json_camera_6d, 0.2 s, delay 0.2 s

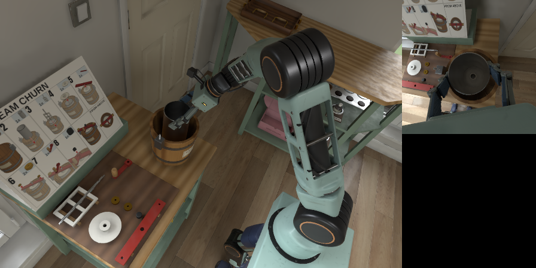R -86 -71 966, -67 39 63, 13 -77 62, 94. Base. Camera 1749, 16 -60 -78
{"arm": {"position": [-0.086, -0.071, 0.966], "rotation": [-0.728, -0.501, -0.468, 0.134, -0.773, 0.620], "gripper": 0.094}, "base": [0.000, 0.000, 0.000]}

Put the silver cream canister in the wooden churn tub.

{"arm": {"position": [-0.091, -0.047, 0.993], "rotation": [-0.731, -0.500, -0.464, 0.135, -0.773, 0.620], "gripper": 0.080}, "base": [0.000, 0.000, 0.000]}
